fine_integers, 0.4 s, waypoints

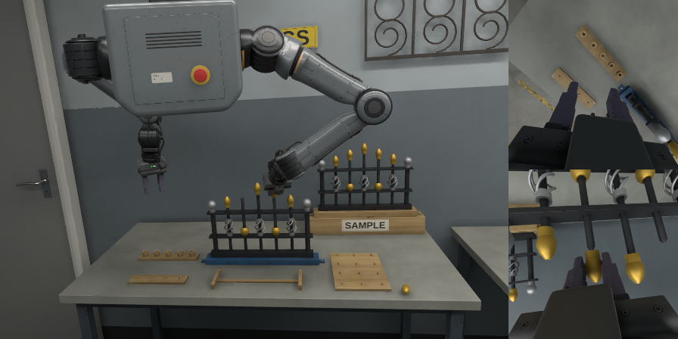R 257 -283 1050, 78 1 -63, -1 100 -1, 25. L 344 162 1074, 19 7 -98, 37 -93 0, 44. Base. Camera -1088 -66 1468, 97 -11 -24, -12 -99 -6
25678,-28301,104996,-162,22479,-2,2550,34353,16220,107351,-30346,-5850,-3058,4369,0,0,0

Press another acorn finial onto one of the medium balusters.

25627,-28315,103543,-158,22477,2,0,34356,16210,107355,-30349,-5849,-3058,4369,-12,-1,2
